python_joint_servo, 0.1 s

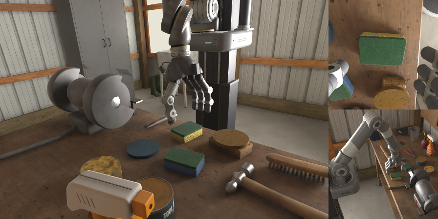R joints -5 39 20 116 -23 28 -143, 508 212 973, 1 12 -99, -99 17 1, 112, tips 0 -68 176, 30 66 178, 0 66 178, -30 66 178. Torso joints 913. Camera 1025 580 1235, -69 -62 -37, -65 76 -6
arm.servo_j([-0.089, 0.687, 0.347, 2.021, -0.400, 0.490, -2.491])
arm.gripper.move(0.112)
arm.move_thumb(0.000, -0.068, 0.176)
arm.move_index(0.030, 0.066, 0.178)
arm.move_middle(0.000, 0.066, 0.178)
arm.move_ring(-0.030, 0.066, 0.178)
torso.move(0.913)

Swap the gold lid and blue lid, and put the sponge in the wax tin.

arm.servo_j([-0.065, 0.681, 0.347, 2.031, -0.393, 0.490, -2.526])
arm.gripper.move(0.113)
arm.move_thumb(0.000, -0.069, 0.176)
arm.move_index(0.030, 0.067, 0.178)
arm.move_middle(0.000, 0.067, 0.178)
